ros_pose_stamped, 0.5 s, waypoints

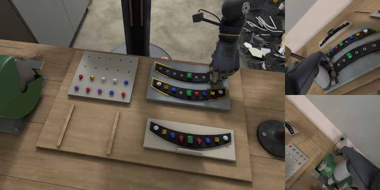R 452 -292 343, 0 0 -100, 100 0 0, 96, tips 15 -12 123, 21 106 124, 4 106 125, -13 107 122, -28 104 102. L 479 270 30, 3 0 -100, -99 13 -3, 7, tips 19 -31 105, 20 -60 107, 7 -45 63, -10 -43 57, -22 -41 52. Camera 863 32 585, -50 0 -87, 0 100 0
right_pose: {position: {x: 0.4515, y: -0.2920, z: 0.3433}, orientation: {x: -0.707, y: -0.707, z: 0.000, w: 0.000}}
right_gripper: {position: 0.0960}
right_thumb: {thumb_x: 0.0149, thumb_y: -0.0120, thumb_z: 0.1231}
right_index: {index_x: 0.0211, index_y: 0.1056, index_z: 0.1242}
right_middle: {middle_x: 0.0039, middle_y: 0.1063, middle_z: 0.1253}
right_ring: {ring_x: -0.0126, ring_y: 0.1067, ring_z: 0.1216}
right_little: {little_x: -0.0281, little_y: 0.1044, little_z: 0.1022}
left_pose: {position: {x: 0.4791, y: 0.2698, z: 0.0298}, orientation: {x: -0.661, y: 0.750, z: -0.011, w: 0.010}}
left_gripper: {position: 0.0065}
left_thumb: {thumb_x: 0.0187, thumb_y: -0.0311, thumb_z: 0.1054}
left_index: {index_x: 0.0197, index_y: -0.0602, index_z: 0.1074}
left_middle: {middle_x: 0.0066, middle_y: -0.0451, middle_z: 0.0630}
left_ring: {ring_x: -0.0099, ring_y: -0.0428, ring_z: 0.0569}
left_little: {little_x: -0.0219, little_y: -0.0414, little_z: 0.0515}

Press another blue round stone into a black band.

right_pose: {position: {x: 0.4515, y: -0.2915, z: 0.3430}, orientation: {x: -0.707, y: -0.707, z: 0.000, w: 0.000}}
left_pose: {position: {x: 0.4819, y: 0.2268, z: 0.0627}, orientation: {x: -0.661, y: 0.750, z: -0.011, w: 0.010}}
left_gripper: {position: 0.0040}
left_thumb: {thumb_x: 0.0178, thumb_y: -0.0344, thumb_z: 0.1051}
left_index: {index_x: 0.0180, index_y: -0.0600, index_z: 0.1063}
left_middle: {middle_x: 0.0066, middle_y: -0.0440, middle_z: 0.0730}
left_ring: {ring_x: -0.0099, ring_y: -0.0404, ring_z: 0.0659}
left_little: {little_x: -0.0207, little_y: -0.0391, little_z: 0.0593}
